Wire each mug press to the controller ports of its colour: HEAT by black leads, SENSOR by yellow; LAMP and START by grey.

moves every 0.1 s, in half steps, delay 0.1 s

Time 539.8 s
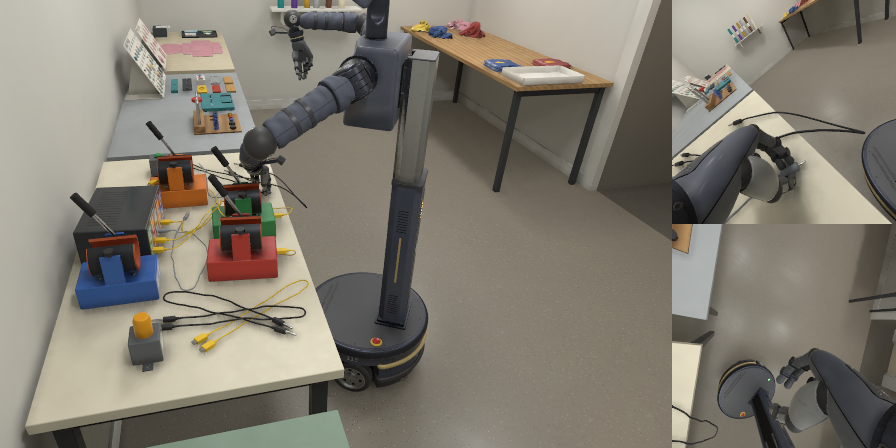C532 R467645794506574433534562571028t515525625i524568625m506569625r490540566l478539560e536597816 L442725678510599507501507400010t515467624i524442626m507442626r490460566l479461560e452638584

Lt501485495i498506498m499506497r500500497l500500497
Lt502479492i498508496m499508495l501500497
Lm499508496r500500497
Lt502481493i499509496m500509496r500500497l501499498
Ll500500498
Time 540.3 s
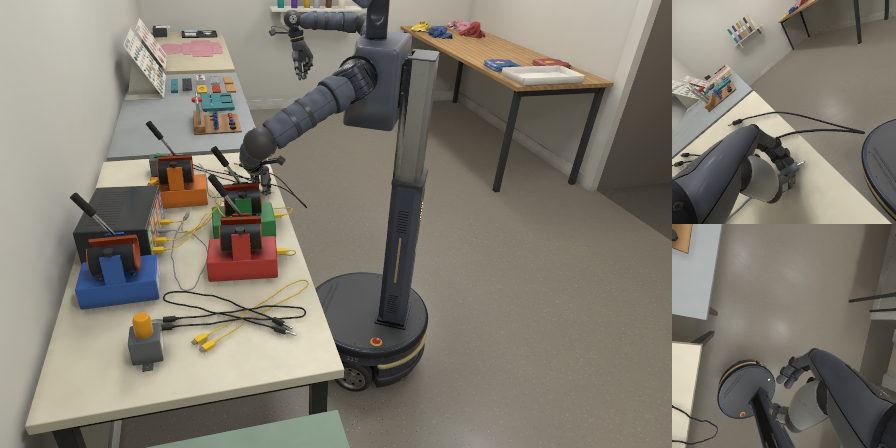C532 R467645794506574433534562571028t515525625i524568625m506569625r490540566l478539560e536597816 L443725678510599507501507400007t515464623i523443625m506442625r490460563l479461557e453639584

L500500500r500500497l500500498
L499480498500502500500r500500497l500500498
L496456495500508500500
L482440488498526501500r500499497l500499498
L468434481496548500500
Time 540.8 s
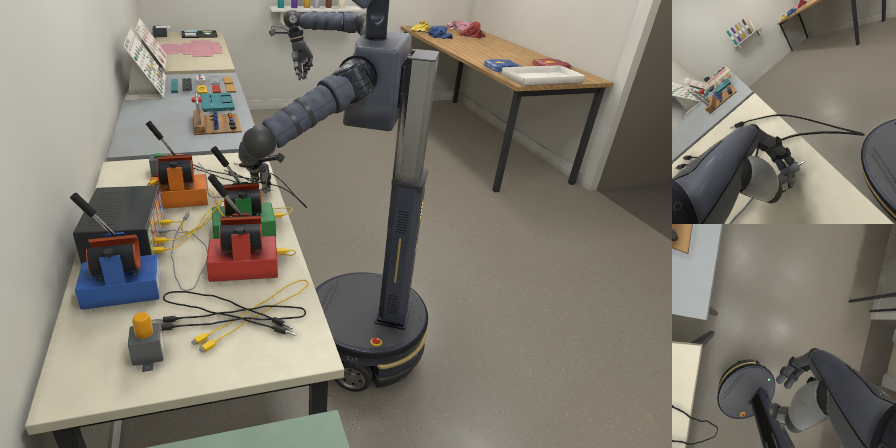C532 R467645794506574433534562571028t515525625i524568625m506569625r490540566l478539560e536597816 L442721677510599507499507400007t515464624i524443625m507442625r490460559l479460554e452636583

L459438476494560501500
L455448472494566501500r500499499l500499498
L453456466494566502500
L448462461494566502500
L447470453494566502500r499499499
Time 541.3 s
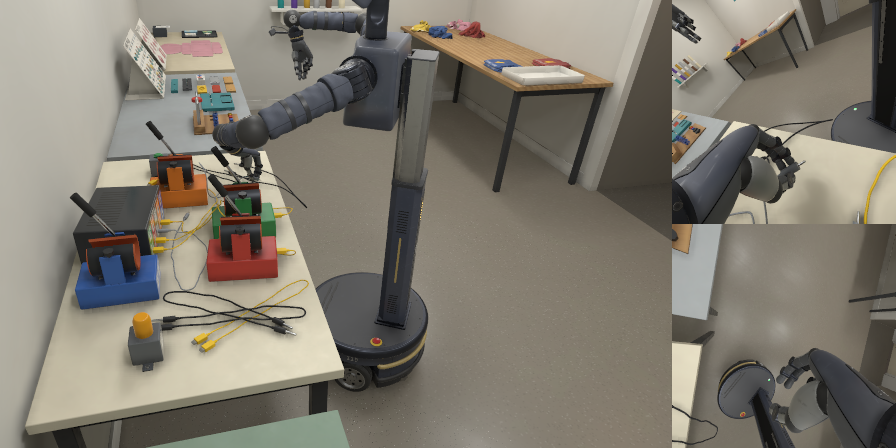C532 R467645794506574433534562571028t515525625i524568625m506569625r490540566l478539560e536597816 L432706670510599497448502414007t515464624i524443625m507442625r490459557l478459551e447631588

L446474447495566504500
L445480439494566507500
L445486432494566507500
L447490423496566506500
L448492416496566506500
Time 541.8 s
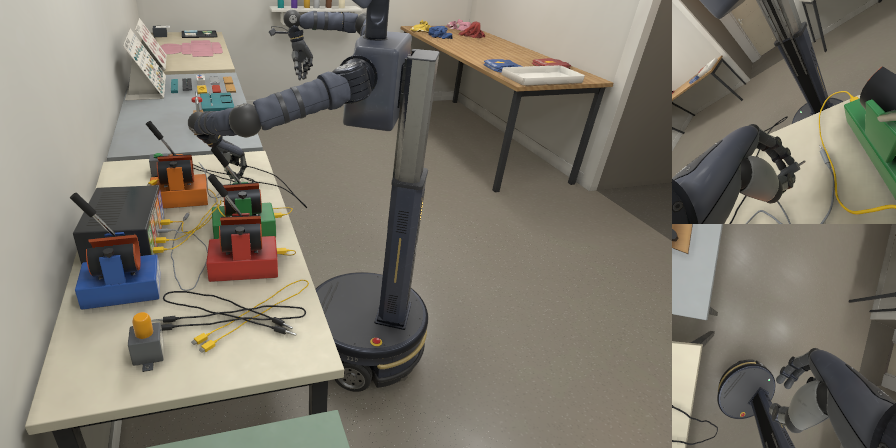C532 R467645794506574433534562571028t515525625i524568625m506569625r490540566l478539560e536597816 L417699655501599490409497460007t515464624i524443625m507442625r490458556l478458551e441626598

L448496409496566506500
L449500407497566508500
L452502403499566507500
L454504400499566507500
L459504400500566509500e510476463
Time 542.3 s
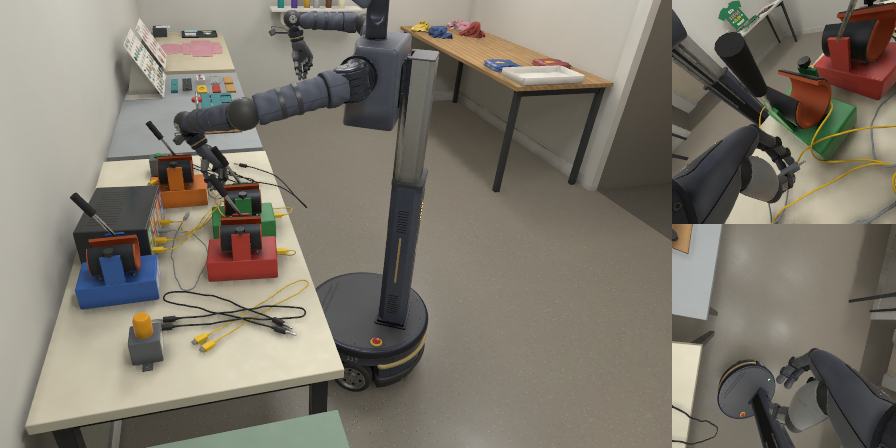C532 R467645795506574433534562571028t515525625i524568625m506569625r490540566l478539560e536597816 L402698628489599493404491525007t515464624i524443625m507442625r490458556l478458551e441621595

L463504405501568508500
L470506411502566506500
L479506416502566506500
L487504420504566505500
L497502427504566505500
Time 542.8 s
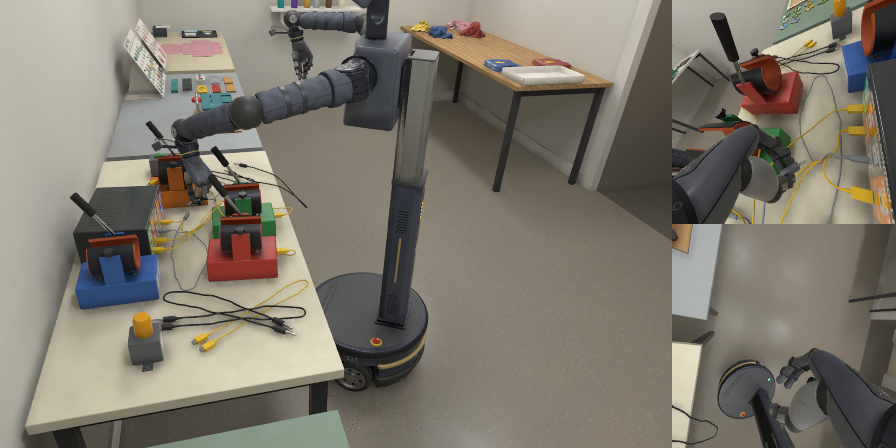C532 R467645794506574433534562571028t515525625i524568625m506569625r490540566l478539560e536596816 L394699607482598504432485572007t515464624i524443625m507442625r490458556l478458551e445616584

L507502436503562503500
L512502447503556503500
L512502462503542501500
L509502474503528501500
L503500488503514501500
